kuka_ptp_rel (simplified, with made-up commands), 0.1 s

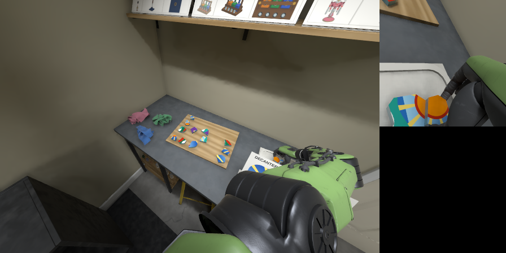R joints -47 63 30 42 81, 81 -749 42, 0 -1 -100, 91 -41 0, 26, tips 15 18 124, 15 74 125, 6 45 63, -11 43 56. Torso joints 813. Base. Head -40 45. Camera 125 -73 751, 54 -44 -72, -64 -77 0

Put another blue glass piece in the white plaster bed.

PTP_REL {A1 -0.02, A2 -0.05, A3 0.03, A4 0.00, A5 -0.05}
GRIP(11.3)
SET_thumb({thumb_x -0.8, thumb_y -5.6, thumb_z 0.8})
SET_index({index_x -0.4, index_y 5.2, index_z 0.9})
